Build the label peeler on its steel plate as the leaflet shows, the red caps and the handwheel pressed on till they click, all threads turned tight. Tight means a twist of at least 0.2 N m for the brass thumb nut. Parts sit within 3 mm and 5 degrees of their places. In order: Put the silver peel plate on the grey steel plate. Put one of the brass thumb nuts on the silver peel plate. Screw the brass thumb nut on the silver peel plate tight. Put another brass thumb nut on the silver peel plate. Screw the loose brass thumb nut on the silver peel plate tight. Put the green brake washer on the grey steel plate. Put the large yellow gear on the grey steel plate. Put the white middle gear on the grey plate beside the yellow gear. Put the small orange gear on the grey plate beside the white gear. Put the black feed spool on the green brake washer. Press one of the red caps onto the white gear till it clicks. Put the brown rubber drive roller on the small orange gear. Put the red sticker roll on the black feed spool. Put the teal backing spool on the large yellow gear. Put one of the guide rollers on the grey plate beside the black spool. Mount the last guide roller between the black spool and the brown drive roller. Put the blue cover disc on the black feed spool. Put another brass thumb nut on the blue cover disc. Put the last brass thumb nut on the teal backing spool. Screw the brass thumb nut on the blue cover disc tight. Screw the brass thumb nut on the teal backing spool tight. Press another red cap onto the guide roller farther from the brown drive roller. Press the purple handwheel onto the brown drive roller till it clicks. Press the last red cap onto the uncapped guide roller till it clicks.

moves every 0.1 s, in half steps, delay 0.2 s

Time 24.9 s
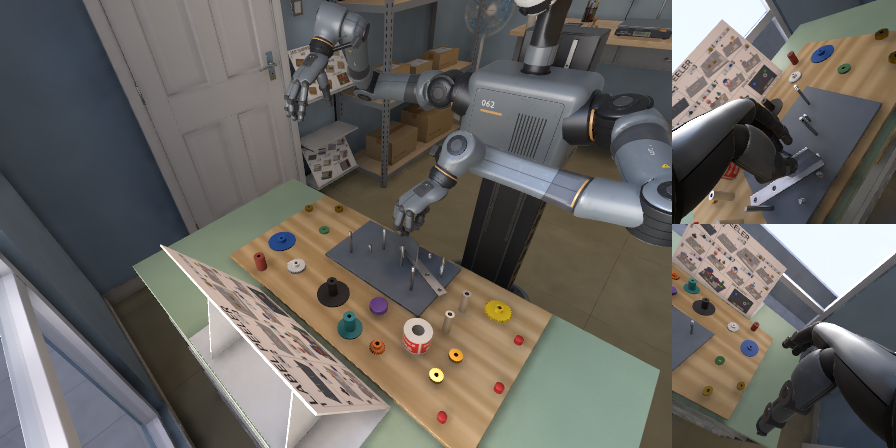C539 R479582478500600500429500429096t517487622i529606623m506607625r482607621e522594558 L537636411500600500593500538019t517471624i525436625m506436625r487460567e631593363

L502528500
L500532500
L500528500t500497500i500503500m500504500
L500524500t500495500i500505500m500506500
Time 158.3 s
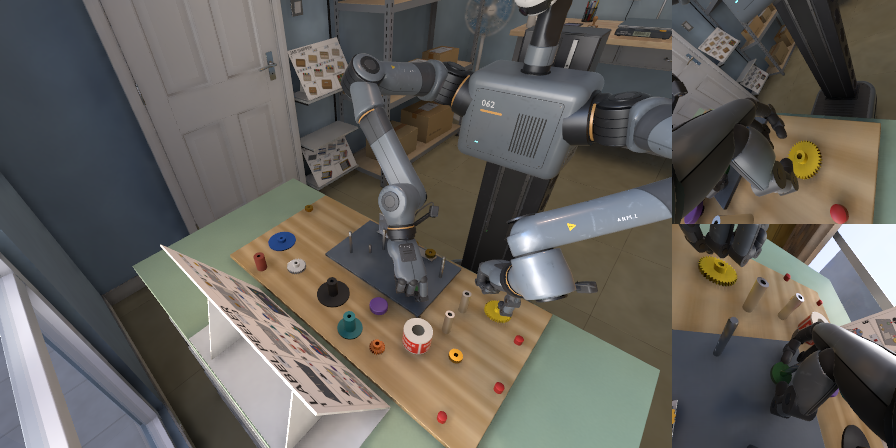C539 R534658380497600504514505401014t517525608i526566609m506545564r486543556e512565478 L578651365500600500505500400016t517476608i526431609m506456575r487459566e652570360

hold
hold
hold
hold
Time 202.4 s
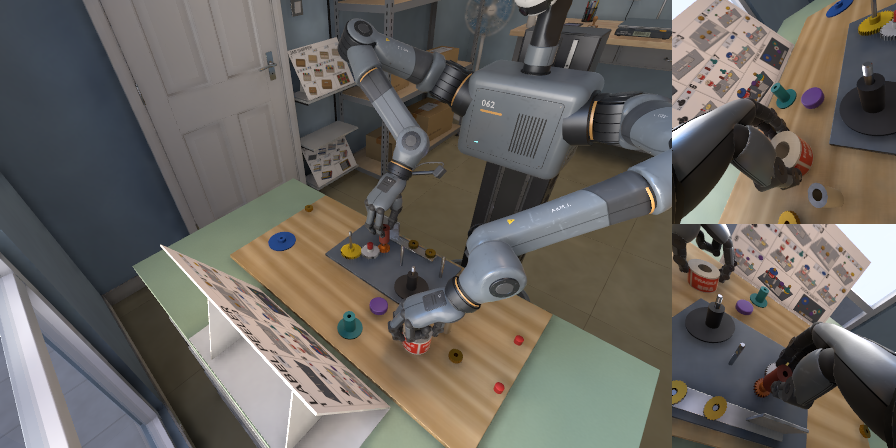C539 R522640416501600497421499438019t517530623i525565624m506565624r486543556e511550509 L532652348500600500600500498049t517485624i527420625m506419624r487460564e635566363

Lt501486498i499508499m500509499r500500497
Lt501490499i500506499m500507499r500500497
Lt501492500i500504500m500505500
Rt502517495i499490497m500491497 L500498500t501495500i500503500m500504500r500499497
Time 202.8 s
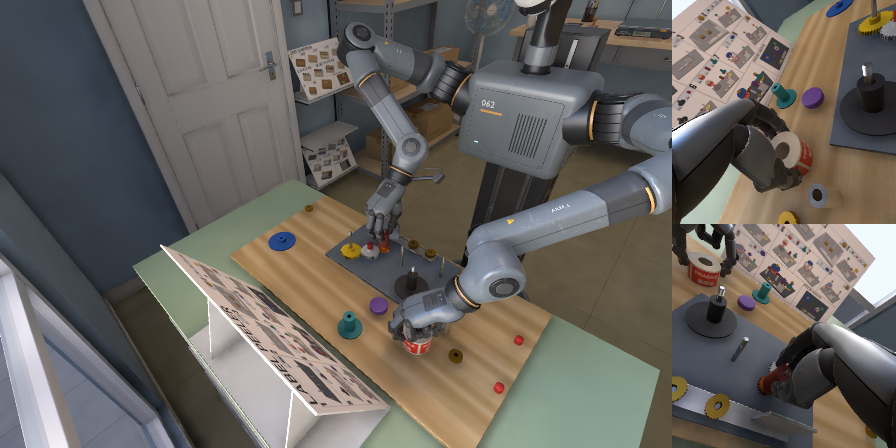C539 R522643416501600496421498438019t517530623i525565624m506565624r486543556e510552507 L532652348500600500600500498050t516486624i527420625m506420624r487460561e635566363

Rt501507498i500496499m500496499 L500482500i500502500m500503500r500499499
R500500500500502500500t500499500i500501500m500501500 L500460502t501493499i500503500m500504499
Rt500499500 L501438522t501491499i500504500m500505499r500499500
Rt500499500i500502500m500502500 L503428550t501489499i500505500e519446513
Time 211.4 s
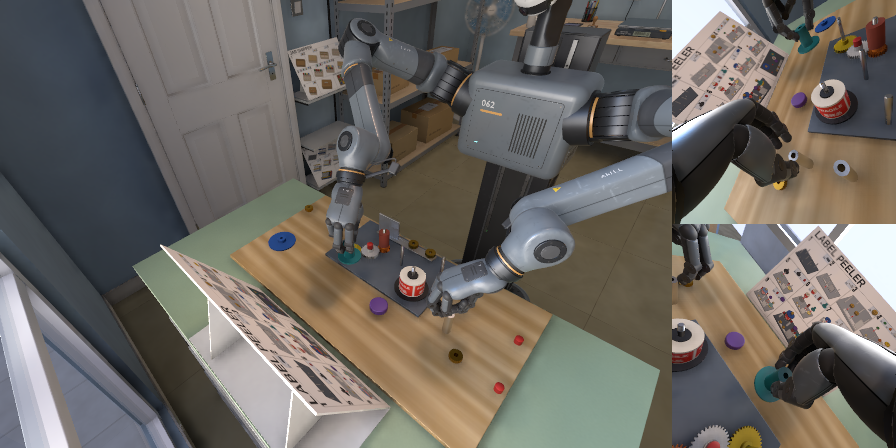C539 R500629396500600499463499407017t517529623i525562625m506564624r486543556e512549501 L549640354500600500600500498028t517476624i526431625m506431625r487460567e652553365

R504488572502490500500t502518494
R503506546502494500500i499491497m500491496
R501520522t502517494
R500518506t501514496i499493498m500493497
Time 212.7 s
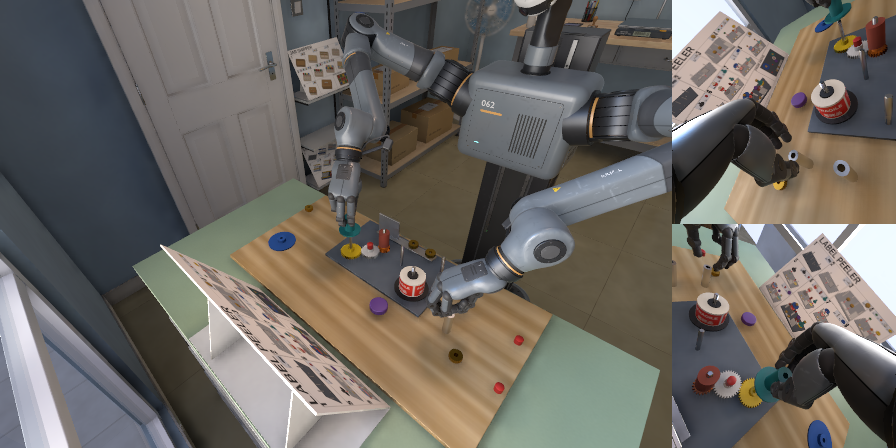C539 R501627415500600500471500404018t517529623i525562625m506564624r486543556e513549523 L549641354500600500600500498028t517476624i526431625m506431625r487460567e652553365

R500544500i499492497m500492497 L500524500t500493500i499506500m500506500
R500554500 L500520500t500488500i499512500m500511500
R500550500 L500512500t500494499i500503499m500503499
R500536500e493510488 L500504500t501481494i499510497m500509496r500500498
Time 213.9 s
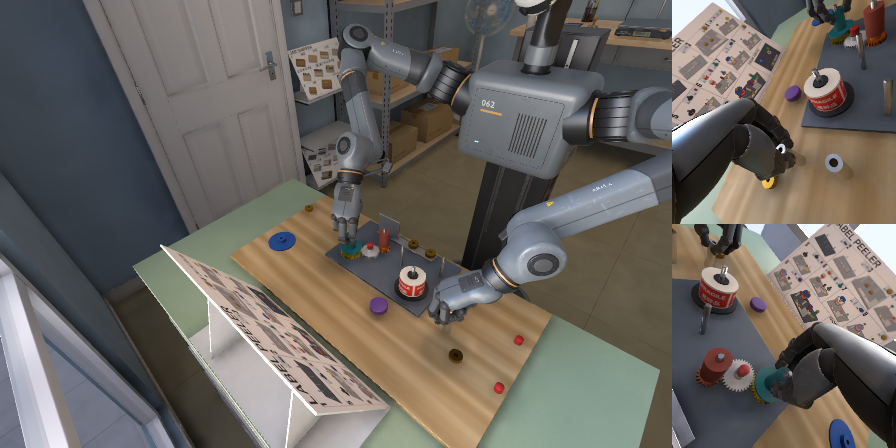C539 R501643414500600500471500404017t517529623i525562625m506564625r486543556e510555519 L549648354500600500600500498005t518463622i524443624m506439624r487460564e650555364

R500500500500502500500t500499500i500502500m500502500 L505452524500506500500t502479491i499509496m500513494r500500497
Rt500498500i500502500m500502500 L507452548500510500500t502481493i499508497m500512495e519474511
Rt500498500i500503500m500503500 L509454578500516498500t501483493m500511495r500499497e519470515
R500490502t500495500i501507500m500505500r500499504 L512454595500520498500t501483494i499507498m500512495e521474513
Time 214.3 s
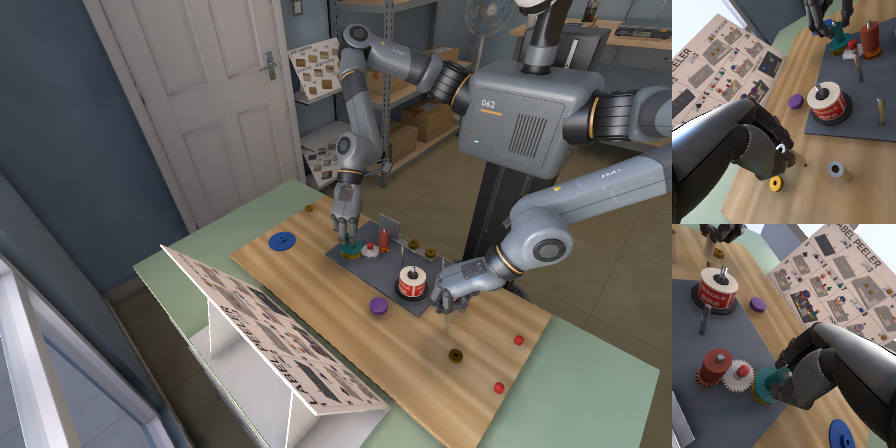C539 R501642414500600500470500405021t517527623i525564625m506565625r486543556e509555519 L550639356500600500600500496006t517463623i524443624m506439625r487459560e654553365

R500474502500498500500i501505500r500499505e503498514 L514456601500522500500t501484494e521478513
R492460500t500496500i500505500r500499505e505496518 L514460593500522500500r500499499e515480511
R476458503500498500500t500492500i501507500m500507500r500499506e509490515 L513468581502520500500m500511495e508488508
R454460507i501507500m500507500r500499505e509484512 L508484560502514498500t501485495i500506498r500499499
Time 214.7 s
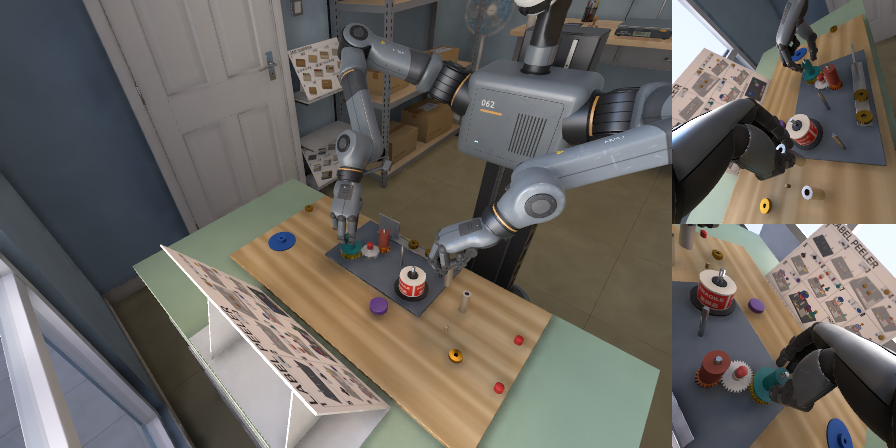C539 R501640414500600500470500404030t517523623i526570625m506570625r487542559e510554520 L552629375500600500598500482006t517464623i524442624m506439625r487459557e658547368

R434468510t500495500r500499504 L504504536
R434476510r500500502 L501510518502502500500
R452484507 L500508508
R474492504r500500501 Lt501485495
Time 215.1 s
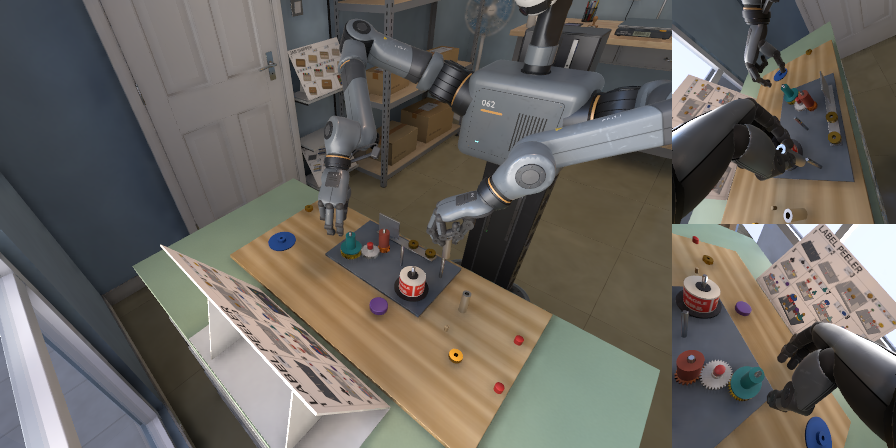C539 R492632416500600500471500404044t517516623i526577625m506577625r487540565e511552523 L554625388500600500596500472007t517464623i524442624m506439625r486457556e659545369

R490496503
Lt501486495
hold
R500500500500500498500
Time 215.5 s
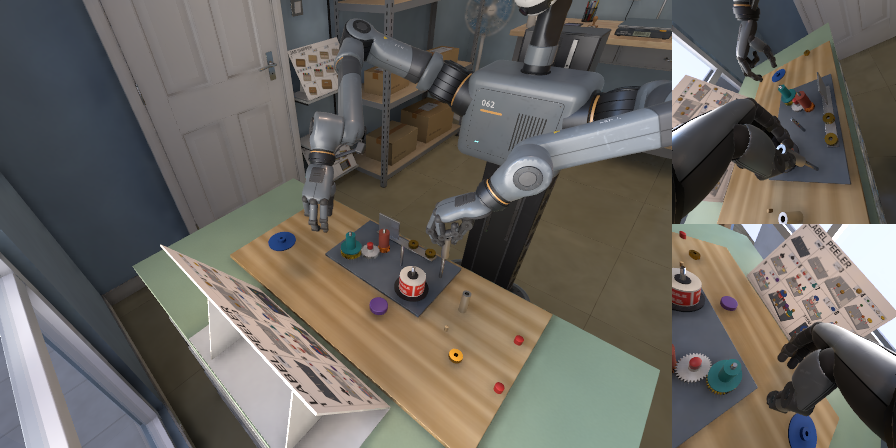C539 R485630417500600500472500404045t516516623i526577625m506578625r487540567e511552523 L554627389500600501596500472007t517464623i524442624m506439625r486457556e659545369

hold
hold
hold
L502500502498500504500
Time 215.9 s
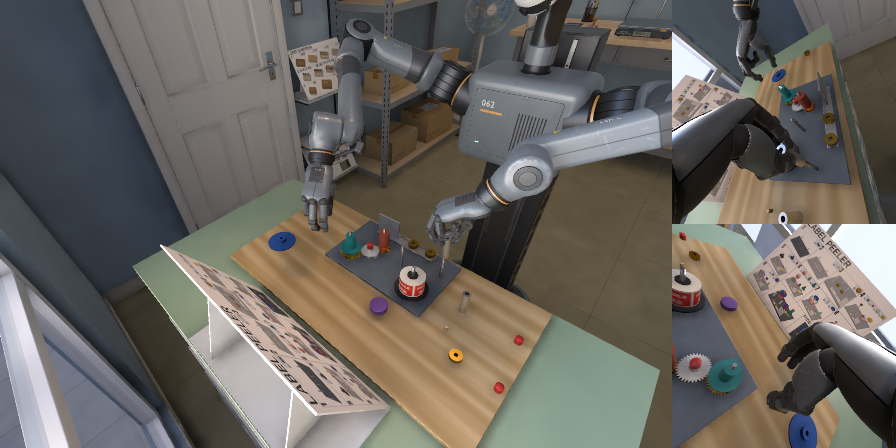C539 R485630417501600500472500404045t516516623i526577625m506578625r487540567e511552523 L554627389500600501596500472007t517464623i524442624m506439625r486457556e659545369

L502502502496500506500
L502504502496500506500
L504504502498500504500
hold
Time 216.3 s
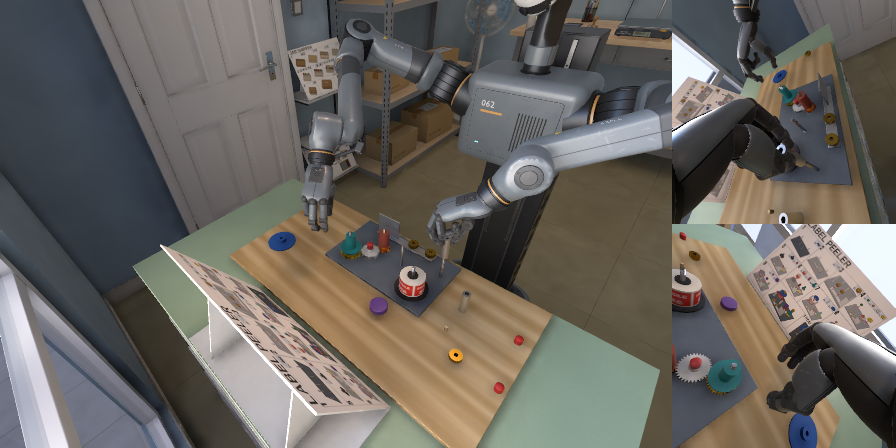C539 R485630417501600500472500404045t516516623i526577625m506578625r487540567e511552523 L554627390498600500596502472007t517464623i524442624m506439625r486457556e660545369

L500502502500500502500
L500508502
L500514500
L500518500
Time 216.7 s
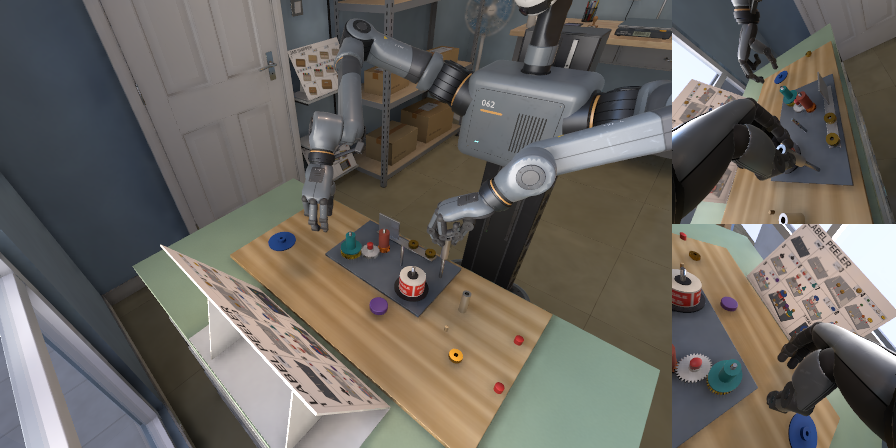C539 R485630417501600500472500404045t516516623i526577625m506578625r487540567e511552523 L554627390495600499596504472007t517464623i524442624m506439625r486457556e660545369

L500524500
L500534500
L500544500
L500550500e483520489
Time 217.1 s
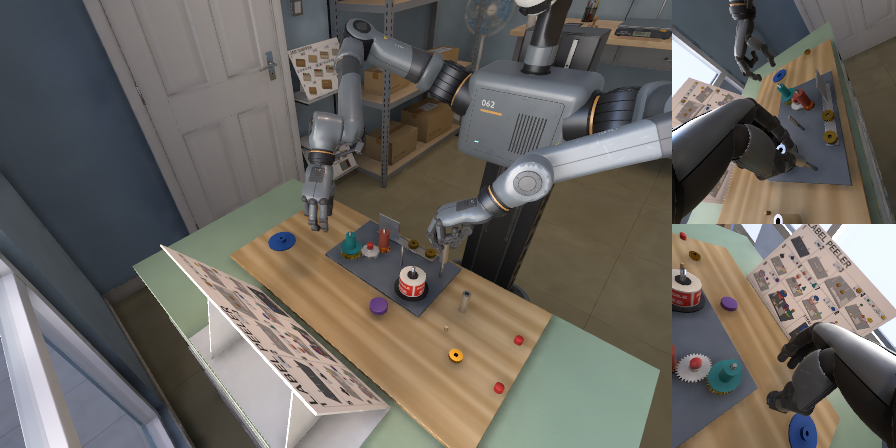C539 R485630417501600500472500404045t516516623i526577625m506578625r487540567e511552523 L554631390495600499596504472007t517464623i524442624m506439625r486457556e659547368

L500550500
L500540500
L500526500
L502512500
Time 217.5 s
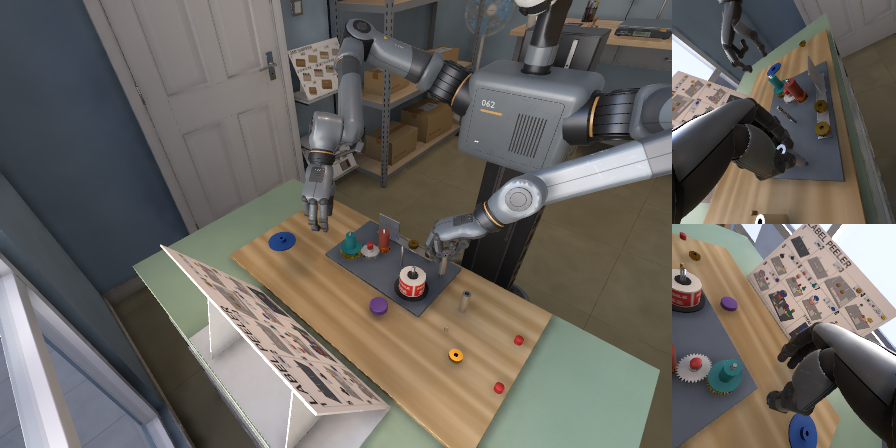C539 R485630417501600500472500404045t516516623i526577625m506578625r487540567e511552523 L554642390496600499596504472007t517464623i524443624m506439625r486457556e656551366

hold
hold
hold
Rt500499500i500502500 L500502500
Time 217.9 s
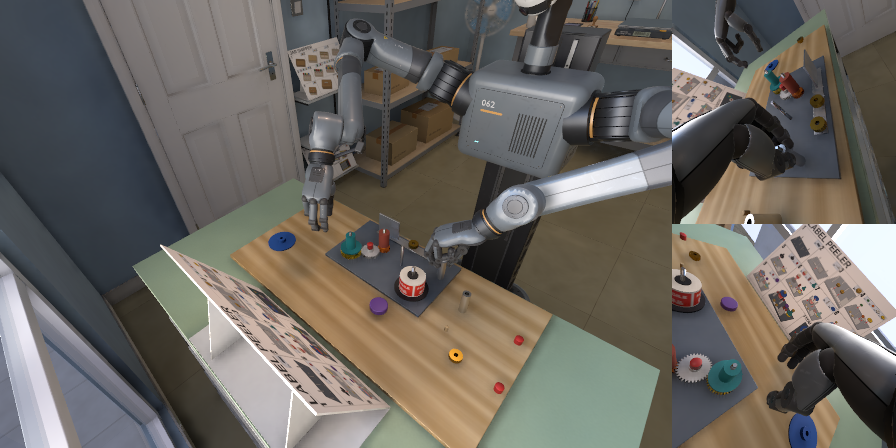C539 R485630417501600500472500404045t516516623i526577625m506578625r487540567e511552523 L555645390495600499596504472007t517464623i524443624m506439624r486457556e655554364

Rt500493501i501509501m500490495
Rt500483501i502518501m500477481
Rt500476499i502520500m500470463 Lt500486495m500511494
Rt501478497i502519497m500476461
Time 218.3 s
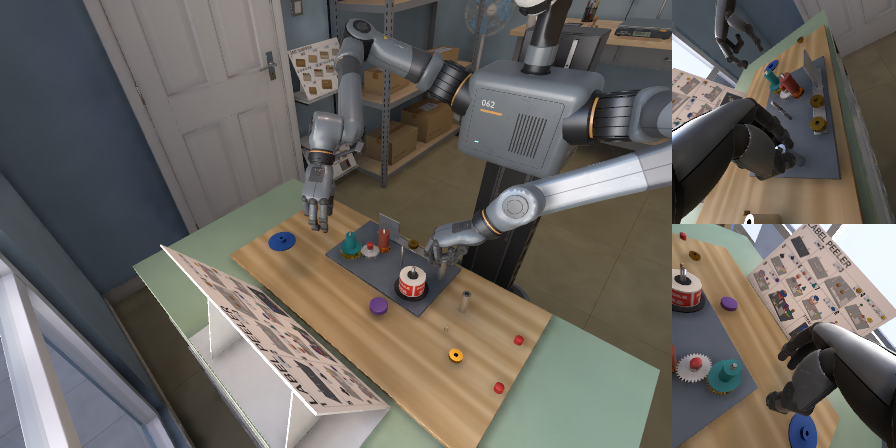C539 R485630417501600500472500404049t516512624i527583626m506572622r487540567e511552523 L554645390495600499596504472007t517464623i524443624m506439624r486457556e655554364

Rm500489470
hold
Rm500499493
Rt500499500i500501500
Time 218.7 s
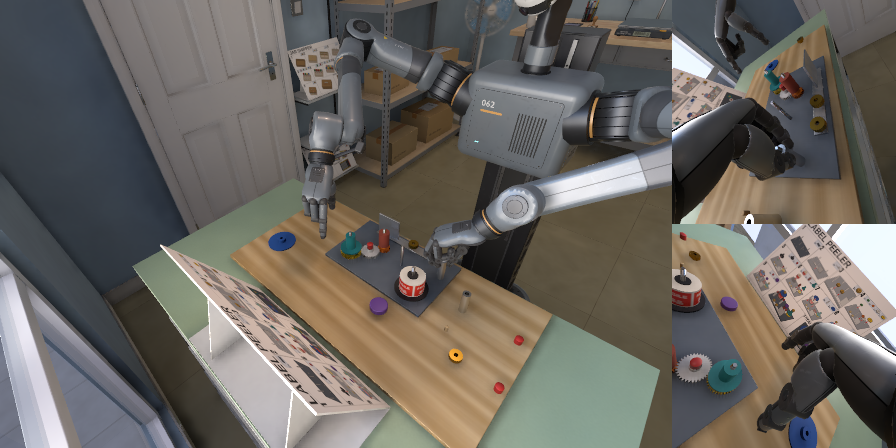C539 R485630417501600500472500404069t517489622i529604624m506544579r487540567e511552523 L554645390495600499596504472007t517465623i524443624m506440624r486457556e655554364

R498502500t499510502i499492502 Lt500489496i500504498m500508496
R492506502t500516502i499486502 L500500500500502500500t500496499i500501500m500503499
R484510507t500518497i499484499 Lt500501500i500499500m500499500
R477514509t500514492i499488495 Lt500501500i500499500m500499500
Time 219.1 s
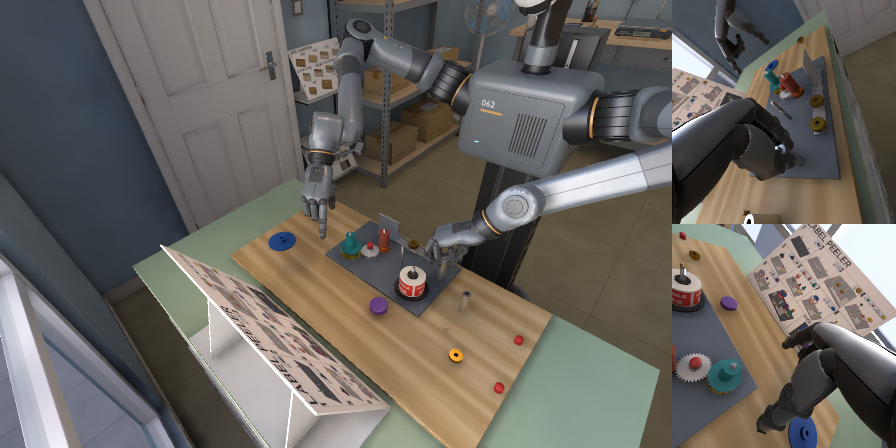C539 R484630417501600500472500404064t517492623i529601625m506543575r487540567e511552523 L555645390495600499596504472007t517465623i524443624m506439624r486457556e655554364

R475514510t500512486i499489489 Lt500502500i500498500m500498500
R477514509t500511487i499489486 Lt500502500i500497500m500498500
R477516509t500510492i499490489 L500496498t500505500i501492500m500495500r500501502
R475516510t500501500i500498499 L500476498t500506500m500495500r500501505
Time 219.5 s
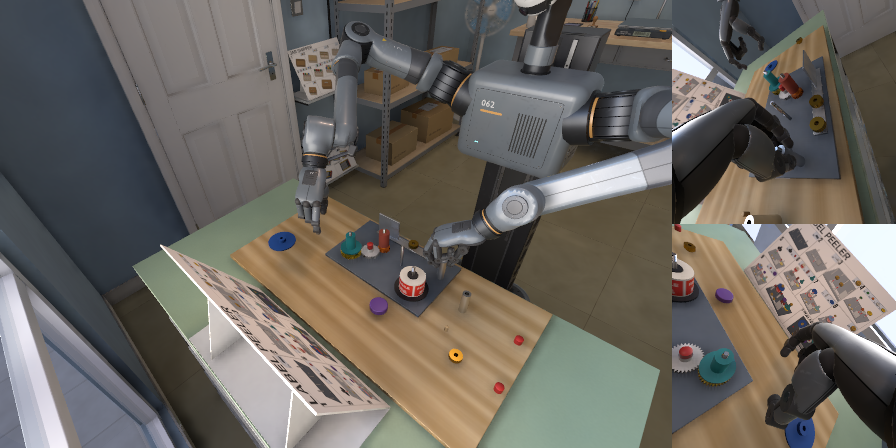C539 R480633419501600500472500404035t517512613i527583618m506543575r487540567e511553523 L554645390495600499596504471011t517467623i525441624m506437624r486457556e655554365

R475516510t500503499i500498498m500500498r500500499 L500454498500498500500t500503500i500496500m500498500r500502506
R477514511t500502499i500498499m500501500r500500501 L502446494t500505500i500495500m500496500r500502506
R477514511t500501498i500498497r500500501e498502494 L505452484500498498500t500504500m500498500r500501505
R475514510t500502499i500497499m500500501r500500501 L514478459500492496500r500500504
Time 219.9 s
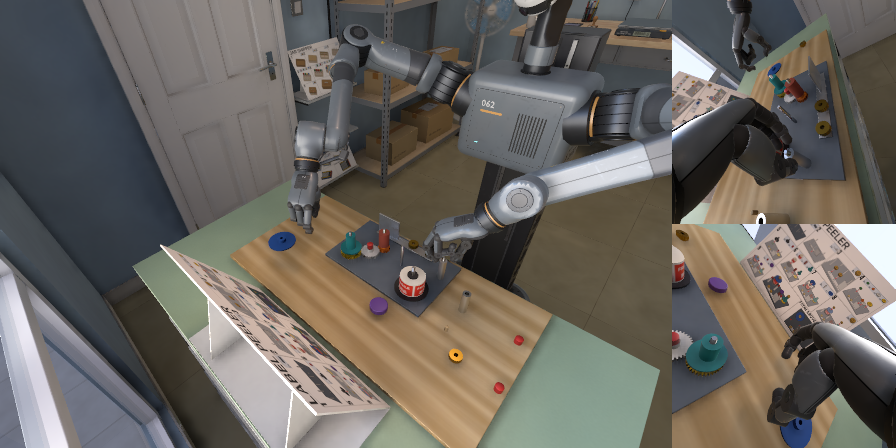C539 R474636421501600500472500404026t517517609i527576611m506543574r487540566e510555523 L554639389495600499596504472022t517472623i525434624m506433624r487459561e656550366

R474514508t500501499r500500499 L520504435502484496500e522500503
R476516507t501503499i500496499m500500497r500500497 L525522418502480496500r500500502e520510499
R477516509t500501500i500499500m500500499r500500499 L525528416502482496500e516514497
R475516512i500498500 L520526435502486496500
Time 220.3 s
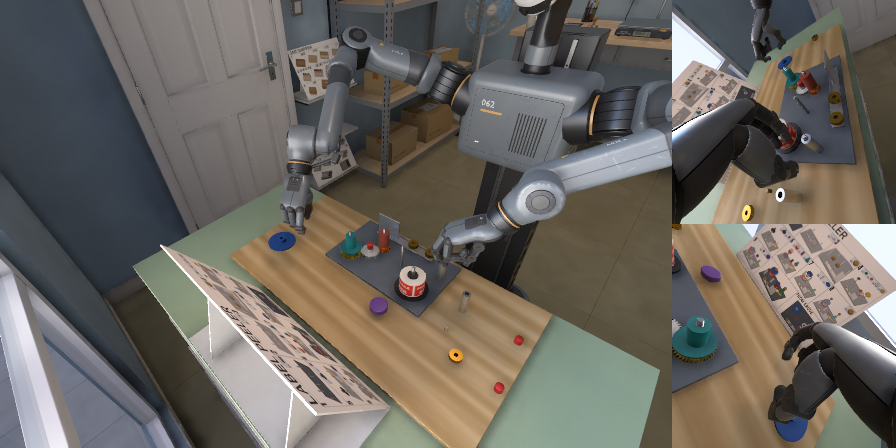C539 R469640423501600499472500404022t517520607i526573609m506544575r487540567e509556522 L558636379497600500598503480028t517476623i526431624m506430624r487460566e661547368

R475514510t500503500i500497499m500500499r500500499 L512516459500492496500
R475514512t499500500i500501500m500500501r500500501 L505506482500496498500
R477514511i500501500
R477514509t500499500i500502501m500500502
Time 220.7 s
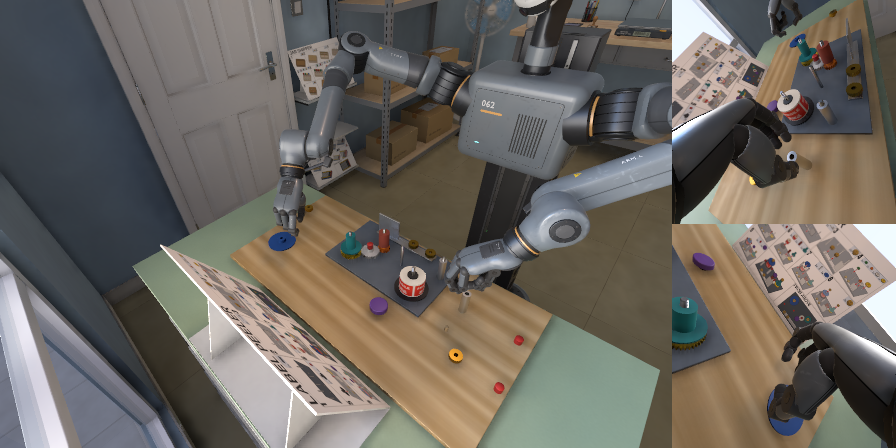C539 R463643425501600499472500404019t518522607i526570608m506544573r487540565e508559521 L562640367500600500599500488029t517476623i526431624m506430624r487460567e664549367

R475516510t500499500
R475516510
R477516509
R477514509 L500500500
